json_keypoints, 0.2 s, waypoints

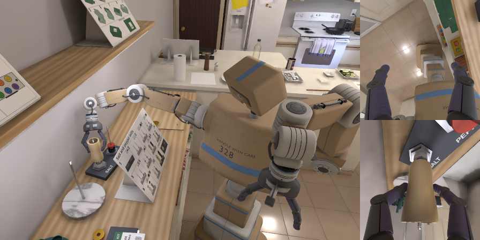R 334 -678 144, 38 38 -85, -70 71 1, 46, tips 0 -31 146, 0 32 146. L 378 157 374, 0 0 -100, 0 -100 0, 126, tips 0 75 146, 0 -74 147. Base. Camera 800 150 902, -69 -46 -56, -55 83 1
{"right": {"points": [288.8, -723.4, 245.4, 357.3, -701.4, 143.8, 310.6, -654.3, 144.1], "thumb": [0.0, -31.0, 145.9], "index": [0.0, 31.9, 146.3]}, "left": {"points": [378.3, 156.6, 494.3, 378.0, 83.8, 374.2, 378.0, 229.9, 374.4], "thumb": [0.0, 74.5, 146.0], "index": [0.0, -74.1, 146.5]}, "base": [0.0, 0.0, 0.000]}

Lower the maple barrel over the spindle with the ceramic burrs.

{"right": {"points": [289.5, -723.4, 229.3, 353.0, -696.7, 127.7, 316.6, -659.8, 127.9], "thumb": [0.0, -8.4, 139.0], "index": [0.0, -1.7, 134.5]}, "left": {"points": [378.4, 157.0, 494.2, 378.1, 84.0, 374.2, 378.1, 230.1, 374.3]}, "base": [0.1, 0.0, 0.000]}
